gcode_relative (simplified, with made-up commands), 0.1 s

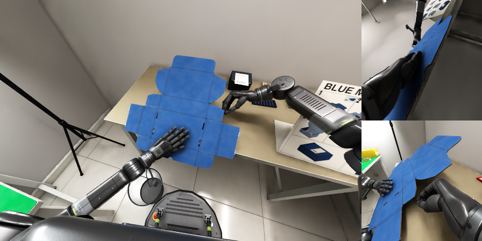R 516 -151 882, -46 50 -73, 66 74 10, 0, tips 15 42 124, 21 52 126, 4 50 125, -12 51 122, -28 53 109. L 405 84 750, 80 -28 -52, -19 71 -68, 29, tips 54 -104 74, 27 -144 96, 5 -154 102, -18 -145 97, -40 -123 85. Base. Head 7 47. Camera 120 9 1306, 60 8 -80, 12 -99 -1

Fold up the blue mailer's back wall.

T1 G91 G1 X1.6 Y8.2 Z-0.2 A2.2 B2.2 C1.6 S0.0
T1 M100 (thumb) 0.3 1.7 -1.1
T1 M100 (index) 0.1 -1.3 -0.8
T2 G91 G1 X0.4 Y-0.1 Z-0.3 A0.0 B0.0 C0.0 S31.3
